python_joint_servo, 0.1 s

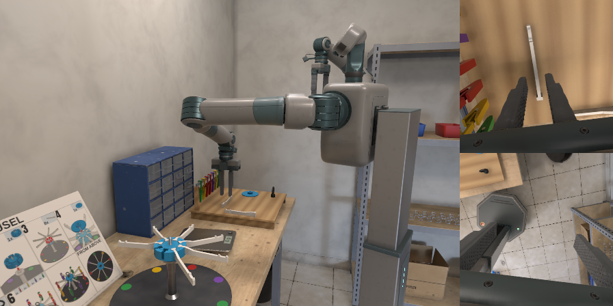R joints 135 67 -85 126 -46 115 -111, 338 -354 548, 0 0 -100, 0 -100 0, 128. L joints 91 31 -115 107 83 -66 8, 560 144 102, 0 0 -100, -93 -36 0, 30. Torso joints 892. Base. Camera -336 1221 571, 62 -76 -19, -78 -63 0
right.servo_j([2.354, 1.176, -1.485, 2.195, -0.797, 1.999, -1.930])
right.gripper.move(0.128)
left.servo_j([1.593, 0.543, -2.012, 1.859, 1.455, -1.153, 0.131])
left.gripper.move(0.030)
torso.move(0.892)
base.move(0.000, 0.000, 0.000)

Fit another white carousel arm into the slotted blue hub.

left.servo_j([1.594, 0.548, -2.013, 1.863, 1.454, -1.153, 0.130])
